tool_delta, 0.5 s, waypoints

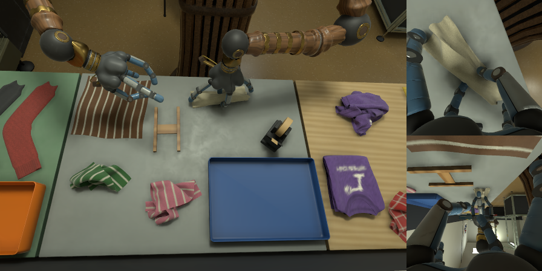R -145 661 446, 77 64 0, 45 -54 71, 27, tips 0 -24 179, 139 0 161, 0 22 179, -140 0 160. L 131 778 498, 0 100 0, -22 0 97, 36, tips 0 22 183, 131 0 168, 0 -34 183, -130 0 168. Base. Camera 800, 6 93 37, 100 -7 0

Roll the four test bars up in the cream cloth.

R500500500500500500501t500500500i501500499m500499500r500499500 L500499496500500500487t500490497i507500495m500504500r493500494 B500500500
